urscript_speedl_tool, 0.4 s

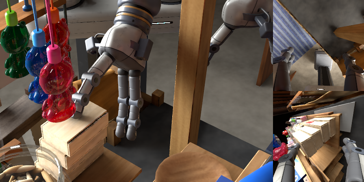R -48 470 516, -29 60 -75, 51 76 41, 116, tips 0 -60 151, 12 74 147, -12 74 147. L 196 486 681, 0 100 0, -99 0 -14, 126, tips 0 75 145, 12 -74 147, -12 -74 147. Camera 665, 1 63 78, 100 -1 0

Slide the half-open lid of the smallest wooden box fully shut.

speedl(in_tool([-0.013, 0.005, -0.067, 0.00, 0.00, 0.00]), a=5) # right
rq_move(20) # right
set_thumb([0.000, -0.040, -0.008]) # right
set_index([0.000, 0.000, 0.000]) # right
set_middle([0.000, 0.000, 0.000]) # right
speedl(in_tool([0.000, -0.001, 0.001, 0.00, 0.00, 0.00]), a=5) # left
rq_move(0) # left
set_thumb([0.000, 0.000, 0.000]) # left
set_index([0.000, 0.000, 0.000]) # left
set_middle([0.000, 0.000, 0.000]) # left
